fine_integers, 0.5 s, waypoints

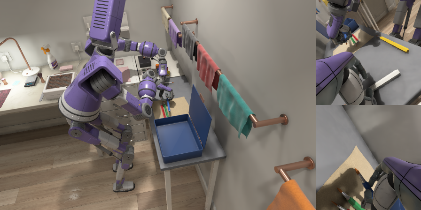R 431 29 762, 2 -45 -89, 100 -4 4, 2, tips 19 34 106, 18 57 108, 7 44 64, -10 43 57. L 435 302 741, 0 0 -100, 15 99 0, 12, tips 17 -28 106, 17 -67 108, 6 -43 74, -10 -40 66. Base. Camera 232 -1137 1757, 8 75 -65, 99 -16 -6
43073,2928,76188,20021,18957,-4334,208,1850,3374,10604,1842,5734,10776,654,4430,6393,-1028,4288,5719,43461,30164,74080,-2282,-31292,25,1247,1707,-2767,10646,1737,-6682,10788,630,-4347,7388,-1021,-4001,6558,0,0,0

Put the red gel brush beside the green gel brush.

41556,2802,74741,19998,18929,-4364,0,1752,3374,10604,1892,5385,10626,652,4399,6650,-1026,4188,5959,43488,30153,74078,-2268,-31299,9,1263,1711,-2748,10647,1720,-6623,10869,629,-4348,7400,-1021,-4008,6544,3,-12,0
